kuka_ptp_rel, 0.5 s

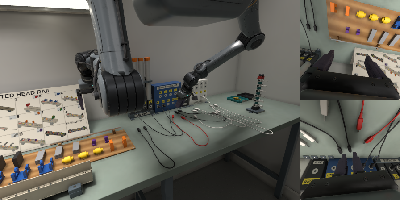R joints 23 55 -74 102 -16 -40 78, 396 -248 65, 42 11 -90, -27 96 0, 20. L joints -26 0 0 132 34 -91 -33, 314 290 203, 25 0 -97, 0 100 0, 94. Torso joints 618. Base. Camera -411 326 428, 87 -39 -31, -42 -91 -5

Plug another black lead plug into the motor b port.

R: PTP_REL {A1 -0.04, A2 -1.82, A3 -0.23, A4 -3.10, A5 0.90, A6 1.16, A7 -1.17}
